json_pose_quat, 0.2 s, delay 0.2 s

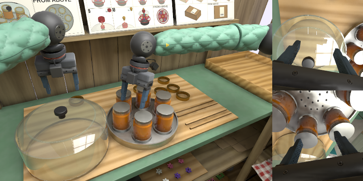R 691 81 155, -13 23 -96, -87 -49 0, 76. L 777 304 221, 15 -3 -99, -18 -98 1, 80. Base. Camera 191 332 559, 74 -39 -54, -45 -89 3
{"right": {"position": [0.691, 0.081, 0.155], "rotation": [0.069, -0.855, 0.501, 0.114], "gripper": 0.076}, "left": {"position": [0.777, 0.304, 0.221], "rotation": [0.010, 0.993, -0.088, 0.077], "gripper": 0.080}, "base": [0.000, 0.000, 0.000]}

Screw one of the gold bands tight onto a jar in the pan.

{"right": {"position": [0.666, 0.034, 0.160], "rotation": [0.199, -0.768, 0.538, 0.285], "gripper": 0.093}, "left": {"position": [0.863, 0.281, 0.142], "rotation": [0.008, 0.995, -0.088, 0.055], "gripper": 0.084}}
